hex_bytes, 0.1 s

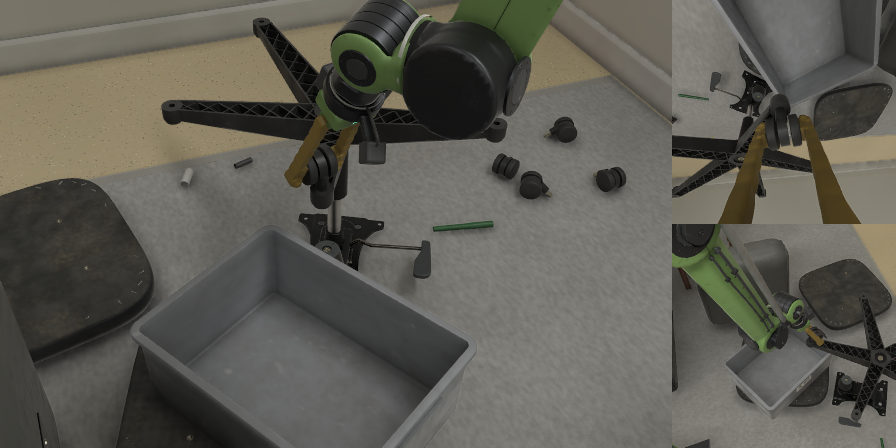R -19 602 790, -26 89 36, -82 -1 -57, 44. Camera 981, 1 66 75, 100 -1 0

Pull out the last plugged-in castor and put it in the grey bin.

80680B8027AB84A74BA2F
